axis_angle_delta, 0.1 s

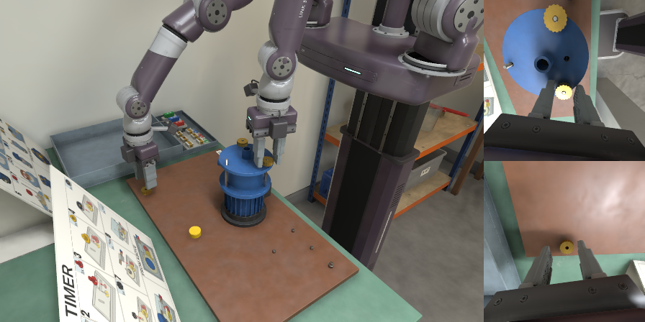R 567 -198 61, 0 -1 -100, -15 99 0, 44. L 364 55 202, 1 0 -100, -96 27 -1, 34. Base. Camera 784 547 639, -48 -67 -57, -83 56 3

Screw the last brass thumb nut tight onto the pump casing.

right position: 0.0 0.0 0.0
left position: -0.1 0.0 -0.1; rotation: -0.01 0.00 1.00 28.0
base: 0.0 0.0 0.0
